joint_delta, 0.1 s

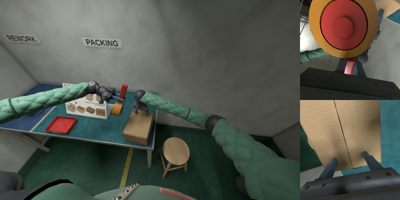R joints 51 15 -75 92 52 -94 80, 687 124 137, 0 0 -100, 16 99 0, 79. L joints 53 68 -72 111 144 -52 -79, 637 234 353, -10 -94 -34, 99 -4 -16, 22. Torso joints 916. Base. Head 5 46. Camera 144 13 876, 69 5 -72, 8 -100 0

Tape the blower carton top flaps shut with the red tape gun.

R497500498496499504498501 L424536537553588508361478 B500500500
